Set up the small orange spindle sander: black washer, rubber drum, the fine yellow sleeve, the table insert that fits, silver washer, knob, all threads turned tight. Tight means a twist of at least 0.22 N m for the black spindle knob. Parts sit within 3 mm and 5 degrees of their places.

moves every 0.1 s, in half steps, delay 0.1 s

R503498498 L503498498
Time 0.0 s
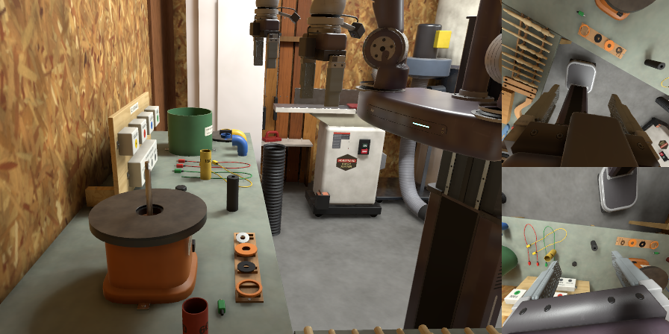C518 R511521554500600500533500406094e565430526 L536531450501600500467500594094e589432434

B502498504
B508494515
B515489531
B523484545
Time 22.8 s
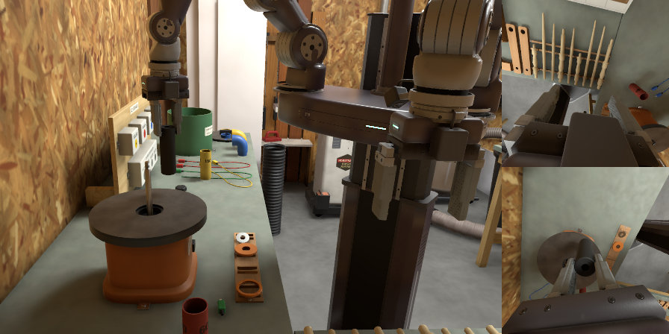C518 R452553467500600501586500550035e487439483 L556554366500600500400500496094e578439400

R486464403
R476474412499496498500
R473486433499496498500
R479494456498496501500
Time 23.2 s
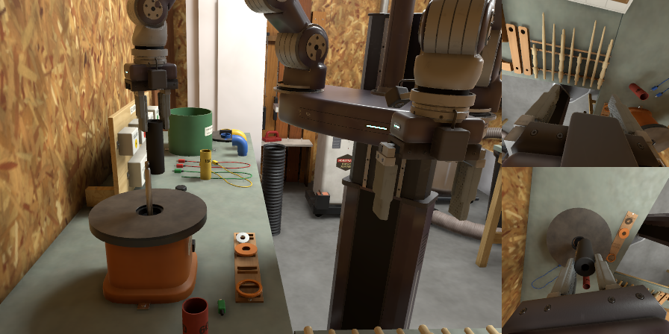C518 R448546448501600501584499554036e490440474 L556554366500600500400500496094e578439400

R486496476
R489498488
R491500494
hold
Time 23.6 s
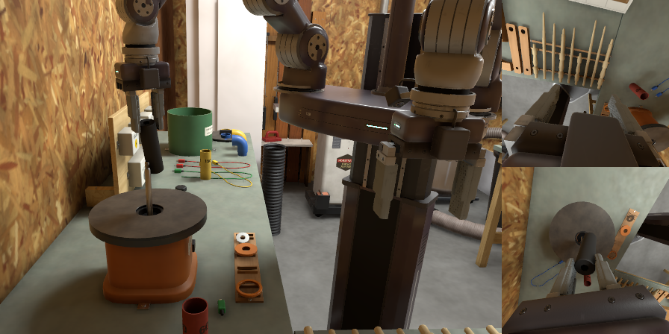C518 R447546444502600501583497555037e489442471 L556554367500600500400500496094e578439400

hold
R496502501
R497502507
R499504513
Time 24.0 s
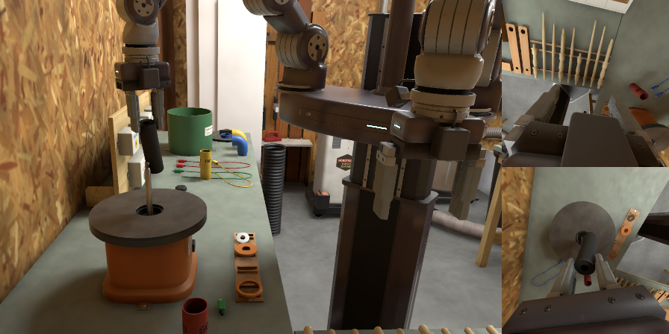C518 R447546444501600501583499555037e489442471 L556554366500600500400500496094e578439400

R504506519
R508510526
R510512532
R503518537
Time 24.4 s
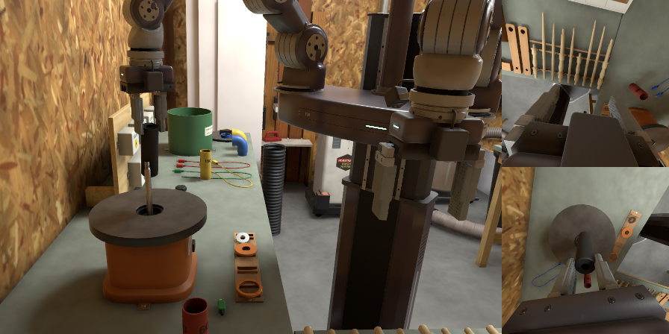C518 R448549448500600500583500555035e489441473 L556554366500600500400500496094e578439400

R494524541
R489528540
R485530535
R484526530
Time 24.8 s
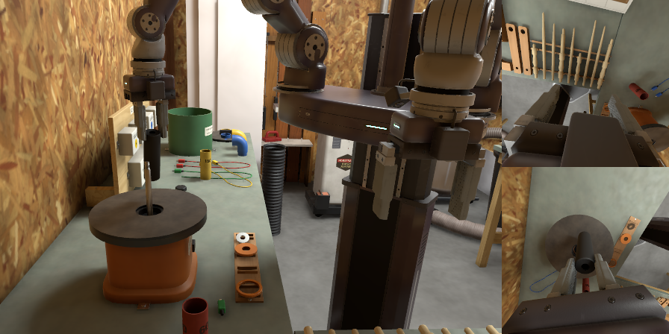C518 R446554456500600500583500555035e486442475 L556554366500600500400500496094e578439400

R489518522
R496510515
hold
hold
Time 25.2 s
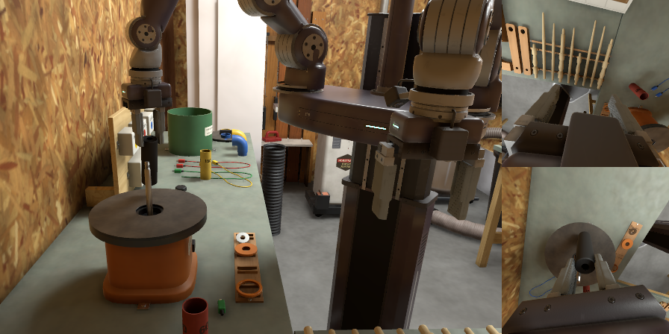C518 R444558460500600500583500555035e482445476 L556554366500600500400500496094e578439400

hold
hold
R501498502499500498500
R501502504488500494500
R500506507479500488500
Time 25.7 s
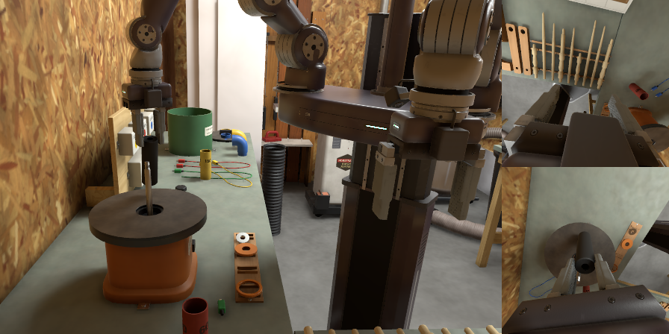C518 R444558460501600499583500555035e481445478 L556554366500600500400500496094e578439400

R498510508476500487500
R498512508480500489500
R501512504488500494500
R504510502493500497500
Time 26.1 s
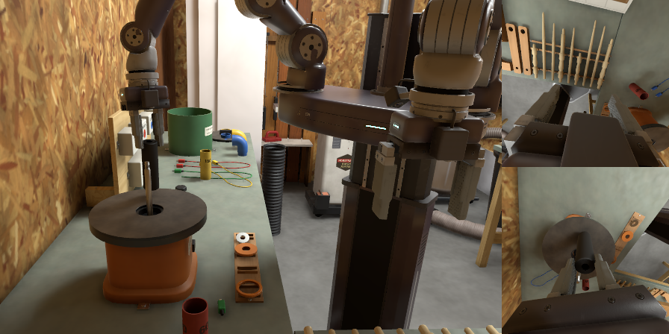C518 R443561461510598483583501555035e476448482 L556554367500600500400500496094e578439400

hold
hold
R501496502500500500500
hold
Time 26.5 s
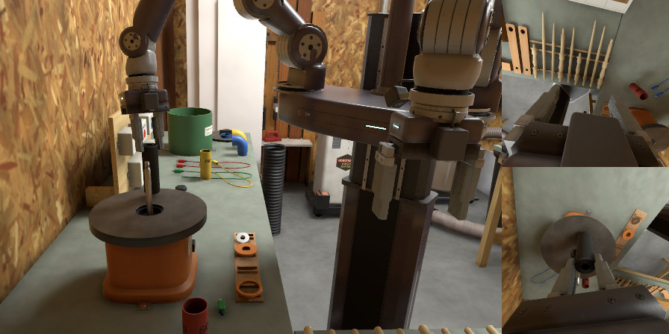C518 R443562461510598481583502555035e475449483 L556554366500600500400500496094e578439400

hold
R503502501
R503506501
R503506501
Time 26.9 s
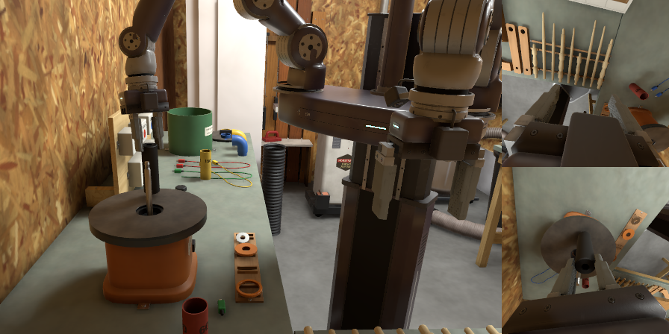C518 R443562461510598481583502555035e475449483 L556554366500600500400500496094e578439400

R503506501
R503506501
R503506501
R503506501
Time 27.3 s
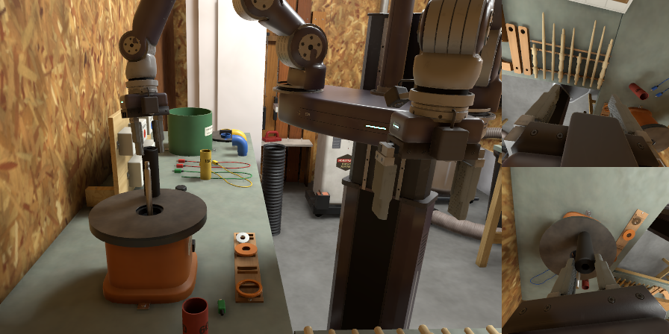C518 R443564461511598481583502555035e474450482 L556554366500600500400500496094e578439400

R501506502500500500533
R503498501
hold
hold
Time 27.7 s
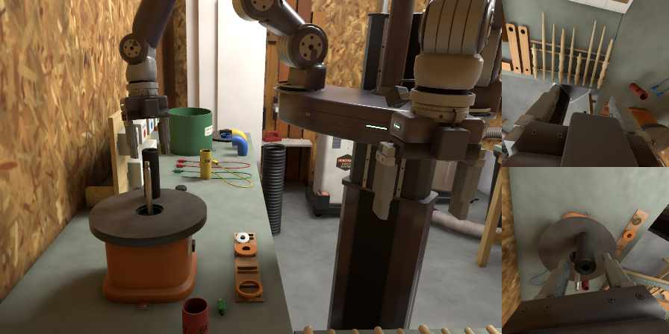C518 R443565461511598481583501555068e473451482 L556554366500600500400500496094e578439400

hold
hold
hold
R502510503512500506500
R501524504522500514500
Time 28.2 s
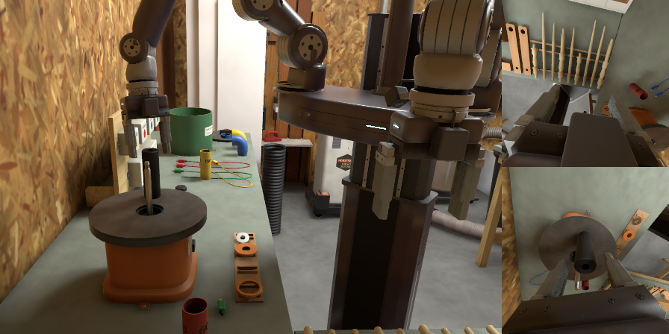C518 R443565461511598481583501555068e473451482 L556554366500600500400500496094e578439400

R501536502522500514500
R501542502518500512500
R501538502513500508500
R503528501508500504500
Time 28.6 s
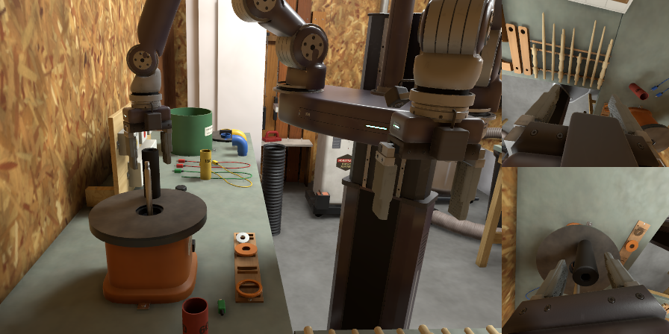C518 R443573462502600496583500555068e473454476 L556554366500600500400500496094e578439400

R502516503
R502508503501500502500
hold
R503500501
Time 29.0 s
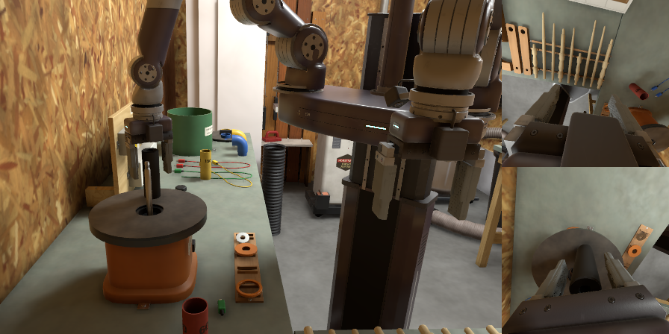C518 R443577462500600500583500555068e471457473 L556554366500600500400500496094e578439400

hold
R501498502500500500464
R501498502
hold
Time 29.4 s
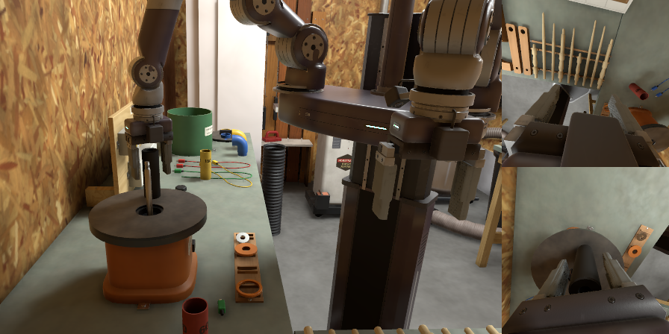C518 R443578462500600500583500555048e471457473 L556554366500600500400500496094e578439400

hold
hold
R503498501500500500496
hold
hold
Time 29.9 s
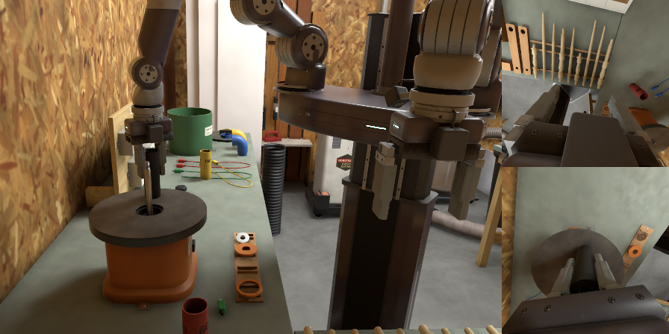C518 R443577462500600500583500555035e471457473 L556554366500600500400500496094e578439400

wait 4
R504484499
R504466499
R503442501
R501422502
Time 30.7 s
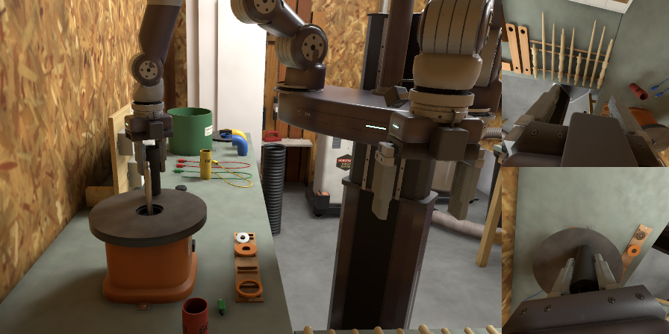C518 R443574461500600500583500555035e473455474 L556554366500600500400500496094e578439400

R503410501
R503406498
R503416491
R504432481
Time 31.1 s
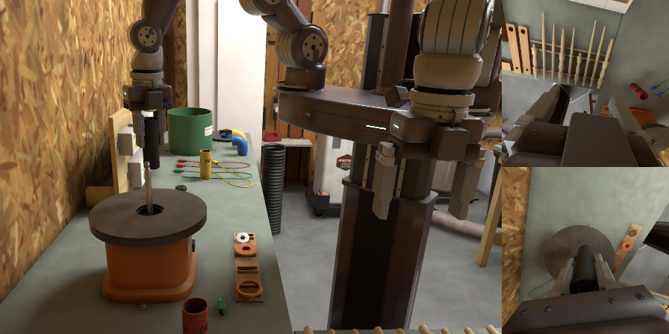C518 R444557461500600500583500555035e482444478 L556554366500600500400500496094e578439400

R507452464
R509470450
R510486444
R511496446
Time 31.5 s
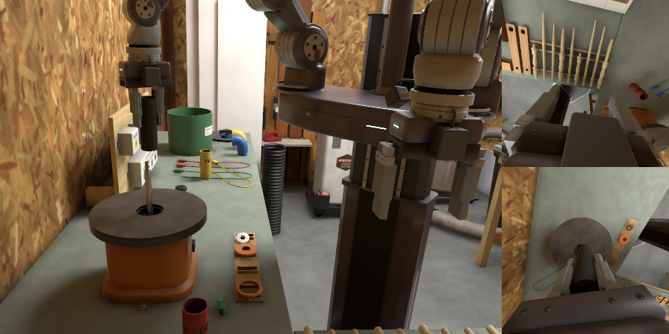C518 R445546452500600501583500555035e489440475 L556554366500600500400500496094e578439400

R509500457
R507502471
R505500482
R503498491
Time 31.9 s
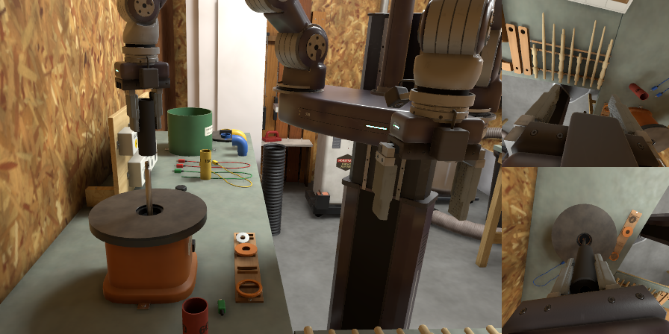C518 R446546444500600500583500555035e489441472 L556554366500600500400500496094e578439400

hold
R503498501
hold
hold
R501506502
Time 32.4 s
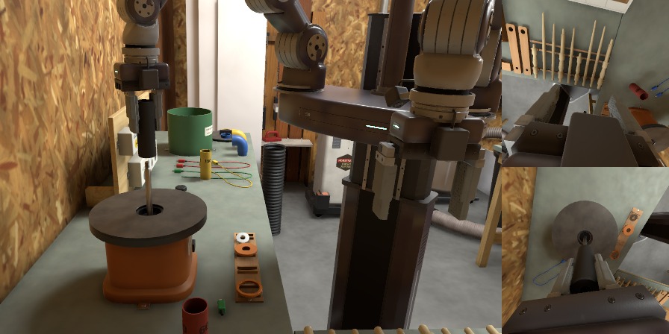C518 R446546443500600500583500555035e489442471 L556554366500600500400500496094e578439400

R501514502
R501516502498500501500
R501514502
R501510502
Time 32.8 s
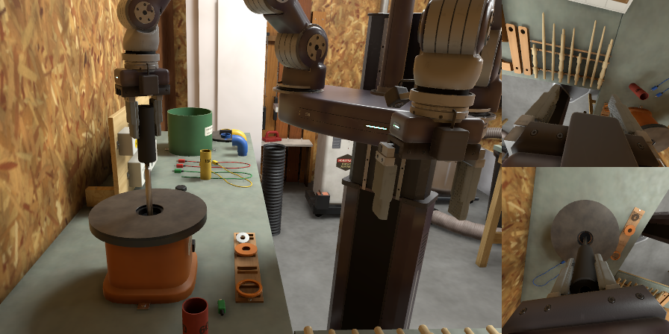C518 R446549443500600500583500555035e488443470 L556554366500600500400500496094e578439400

R502508503
R502506503
R501504502
hold
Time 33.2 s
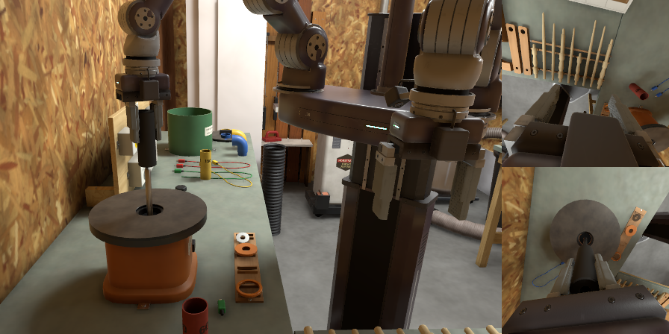C518 R446551443500600500583501555036e487444470 L556554366500600500400500496094e578439400

hold
hold
R503510501
R503522501
R501532502
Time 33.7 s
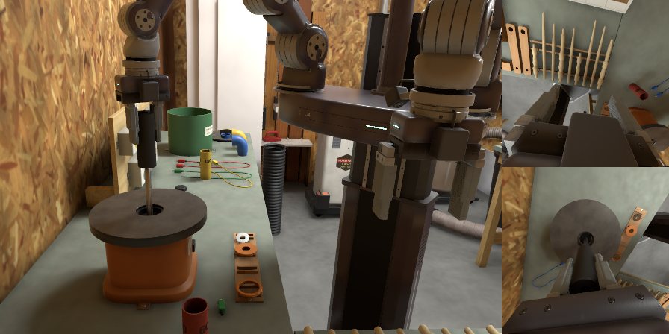C518 R446554443500600500583501555037e485445469 L556554366500600500400500496094e578439400

R503538501
R503542501
R503542501
R503540501
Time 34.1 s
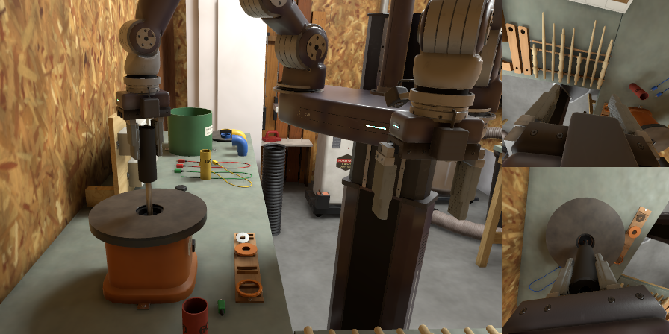C518 R446561443500600500583500555037e482449467 L556554366500600500400500496094e578439400

R503540501
R503540501
R503540501
R503540501
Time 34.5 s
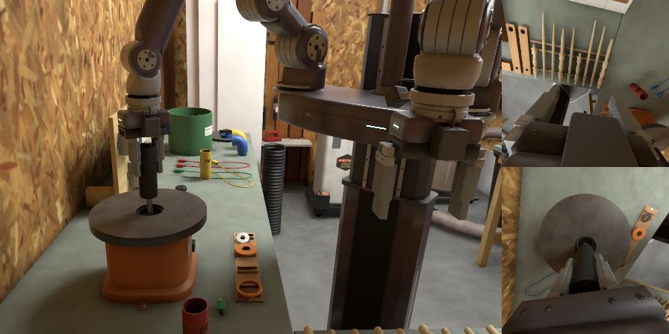C518 R446570443500600500583500555037e478455464 L556554366500600500400500496094e578439400

R503540501
R503534501
R504526502
R503516501
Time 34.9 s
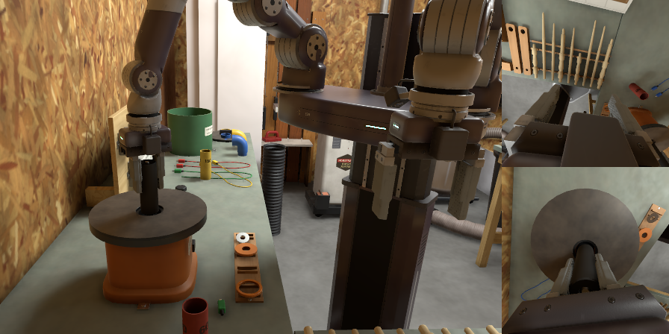C518 R446579443500600500583500555037e475461462 L556554366500600500400500496094e578439400

R503512501500500500529
hold
hold
hold
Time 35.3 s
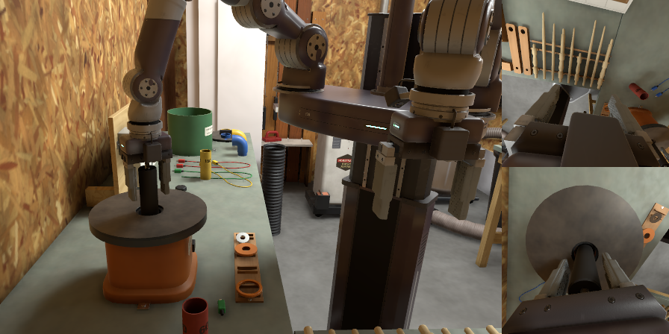C518 R446583443500600499583500555066e473464461 L556554366500600500400500496094e578439400

hold
hold
hold
R503484501
R503468501
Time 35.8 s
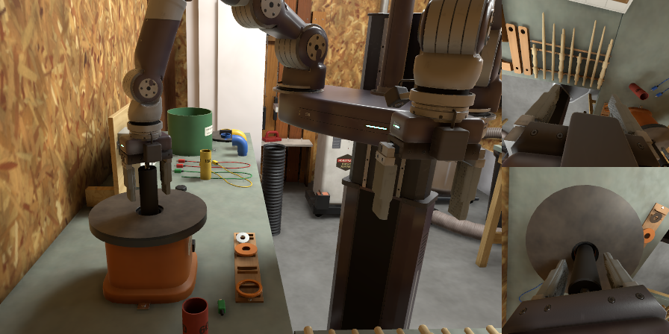C518 R446582443500600499583500555066e473463461 L556554366500600500400500496094e578439400

R501442502
R502420506
R504408519502502499500
R503410537502504499492
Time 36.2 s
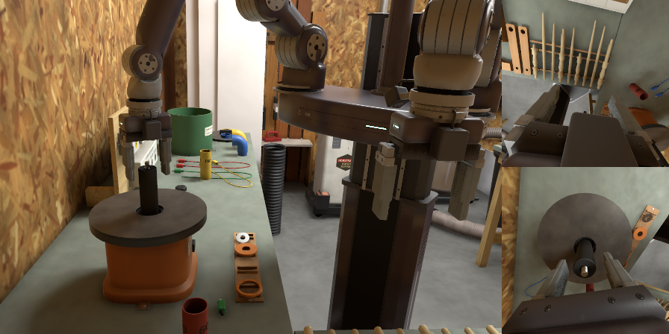C518 R446569444500600499583501555066e478455464 L556554366500600500400500496094e578439400

R505430563500506500500
R506458589500506500500
R505482609502508499500
R506498620502510499500
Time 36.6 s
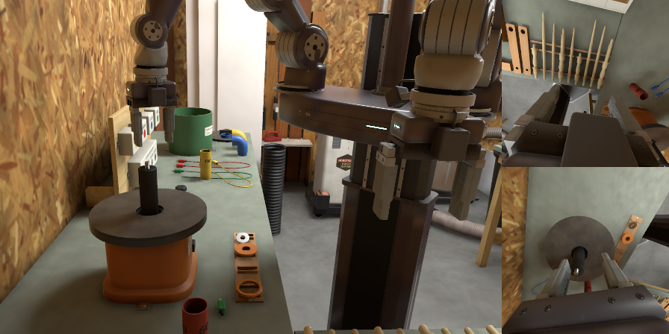C518 R447556459499600499586501551058e484443475 L556554366500600500400500496094e578439400

R502504623502510499500
R497506626502510499500
R496508624502510499500
R495508625503510501500
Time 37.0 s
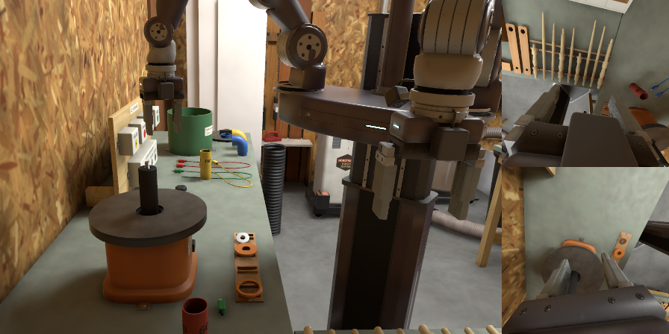C518 R447557485500600499589500545058e483440489 L556554366500600500400500496094e578439400

R499508625503510501500
R505508623503510501500
R515510623503510501500
R522514623503510501500
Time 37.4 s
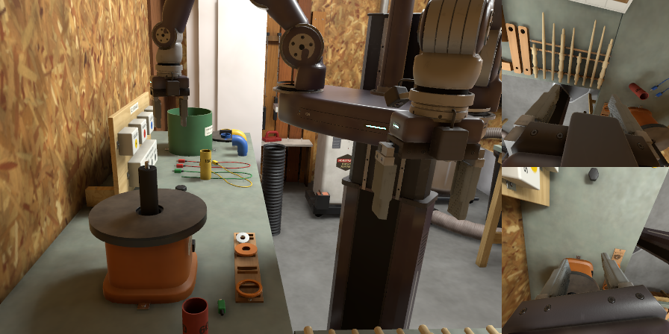C518 R447559511500600499592500538058e481441504 L556554366500600500400500496094e578439400

R524520619500512500500
R522528619500512500500
R518536617503510501500
R513542617504510499500
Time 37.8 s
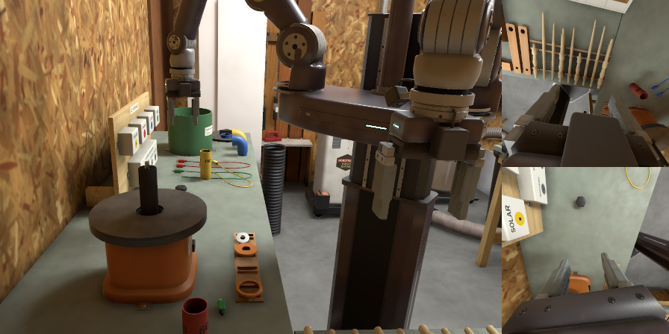C518 R452564536500600498595501531058e481445521 L556554367500600500400500496094e578439399

R511544617503510501500
R509546618503510501500
R509550615503510501500
R509554611503510501500
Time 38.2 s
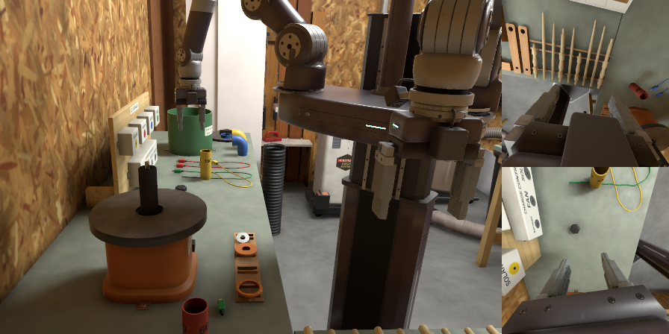C518 R454574561500600499597500524058e480455538 L556554367500600500400500496094e578439399

R508556609503510501500
R508562609503510501500
R508564606503510501500
R509564604503510501500
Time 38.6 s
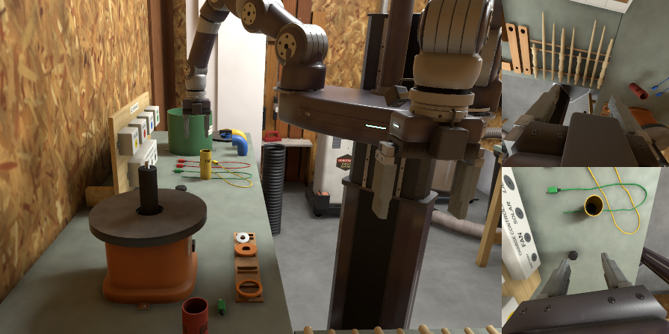C518 R455587584501600499599500516058e481471553 L556553367500600500400500496094e578439400

R507558595503510501500
R507548580504508502500
R506534557504506502500
R503522537501504502500
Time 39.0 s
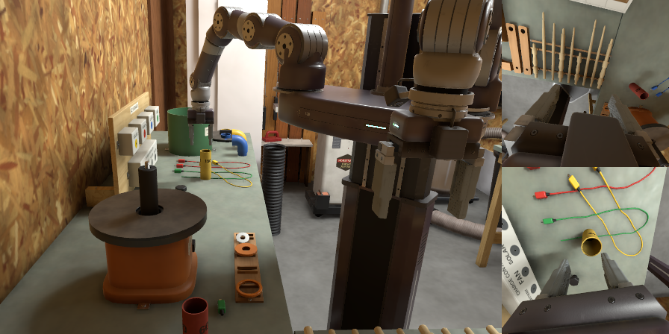C518 R457599604500600499600500510058e485493564 L556553367500600500400500496094e578439399

R503510518
hold
hold
hold
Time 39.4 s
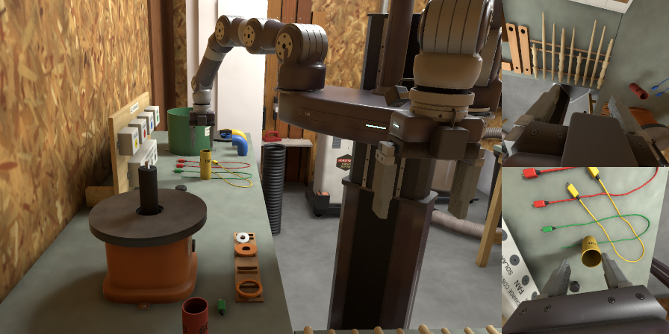C518 R457601607500600499600500509058e485496565 L556553367500600500400500496094e578439399

hold
hold
R499498498
hold
R501498497
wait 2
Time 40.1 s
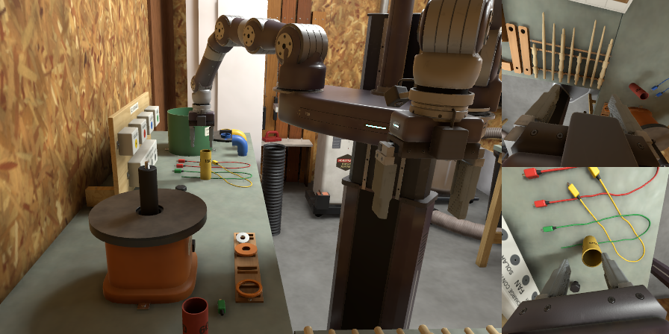C518 R457601607500600500600500509058e485496565 L556553367500600500400500496094e578439399

R513502498
R522504497
R519510496
R515516497
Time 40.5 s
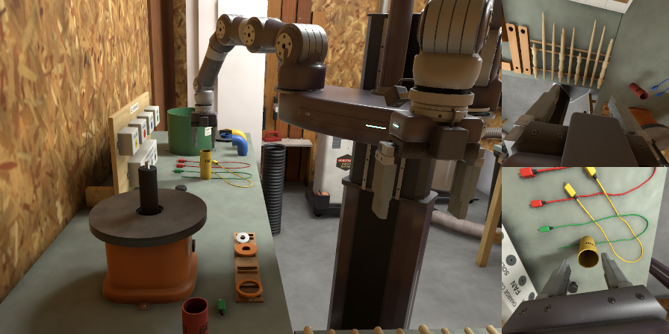C518 R459601606500600500600500509058e486495565 L556553367500600500400500496094e578439399

R509530499
R503542498502500499497
R502546499
R500546500
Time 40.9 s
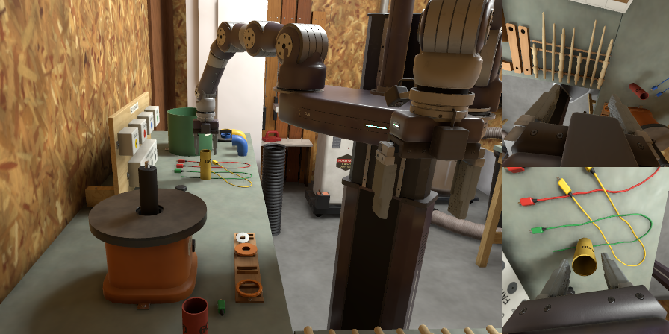C518 R461609606501600500600500509058e486500566 L556553367500600500400500496094e578439399

R500536500
R502526499
R502516499501500502497
R502510499
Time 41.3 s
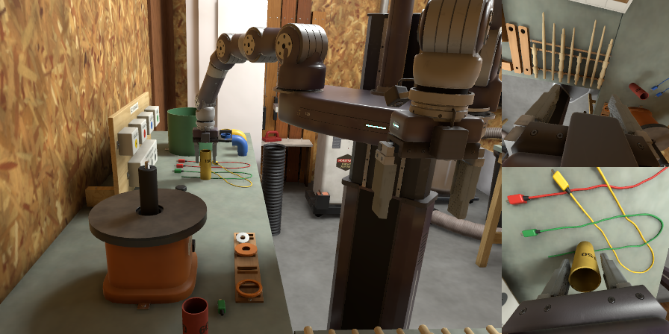C518 R460617606500600500600500509052e486509566 L556553367500600500400500496094e578439399

R502502499500500500497
hold
R502498499500500500497
hold
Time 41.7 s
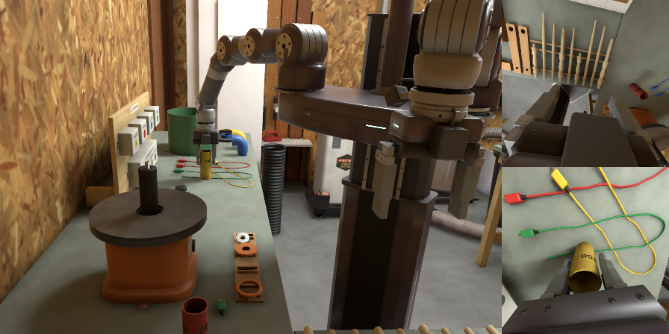C518 R461618606500600500600500509046e486510566 L556553367500600500400500496094e578439399

R502498499500500500497
hold
R502498499501500502497
hold
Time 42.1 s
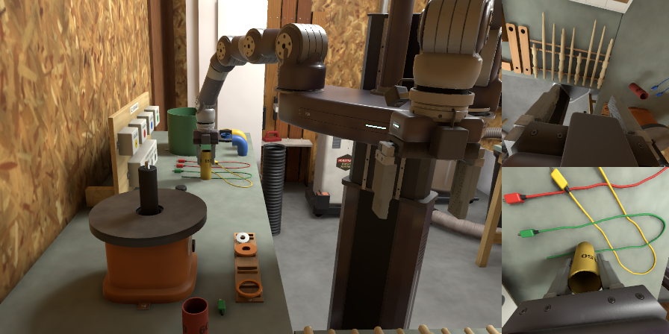C518 R461618606500600500600500509042e486510566 L556553367500600500400500496094e578439399

hold
hold
hold
R501484497
R500468493
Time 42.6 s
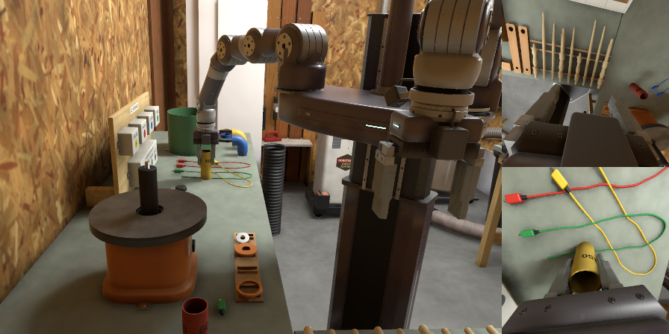C518 R461618606500600500600500509041e487510566 L556554367500600500400500496094e578439399

R500446478
R501428463
R501412441499500498500
R500406420
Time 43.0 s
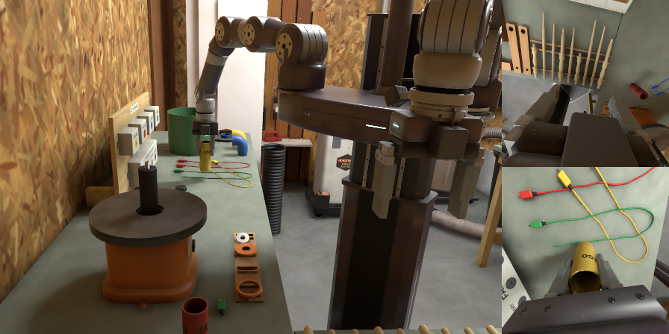C518 R460605601499600501600500509041e485497565 L556553367500600500400500496094e578439399

R499406408
R500408405497502499500
R501412404
R499412401
